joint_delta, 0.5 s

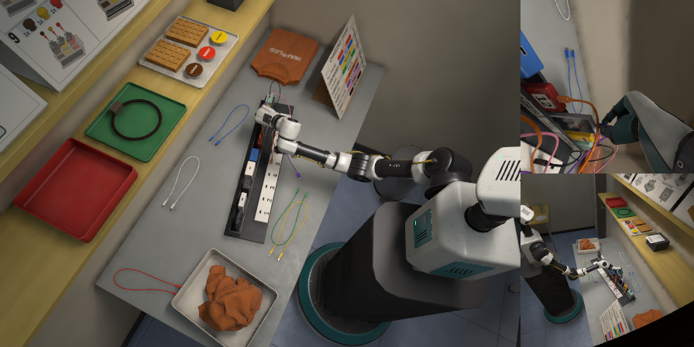R joints 29 19 68 -27 -49 -3, 592 -523 173, 6 -73 -68, 99 -5 14, 0, tips 14 39 125, 16 55 126, 7 45 63, -10 43 56, -22 42 51. Torso joints 439. Base. Camera 486 351 1352, 6 -45 -89, -99 -17 2

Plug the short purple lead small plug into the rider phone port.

R494475443327537612501t505525490i505474489m500500500r500500500l500500500 B500500500
